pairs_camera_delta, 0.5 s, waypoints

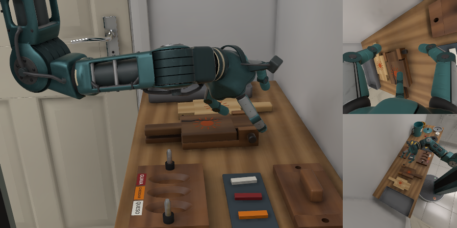R 158 -15 840, 49 50 71, -58 80 -16, 94, tips 0 -55 153, 48 28 153, -48 28 153. Base. Camera 453, -5 -91 -40

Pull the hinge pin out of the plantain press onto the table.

position x=-1 y=+17 z=+7 grip=-44 thumb thumb_x=+0 thumb_y=+23 thumb_z=+0 index index_x=-20 index_y=-11 index_z=+0 middle middle_x=+20 middle_y=-11 middle_z=+0 | base forward=+0 left=+0 turn_left=+0.0
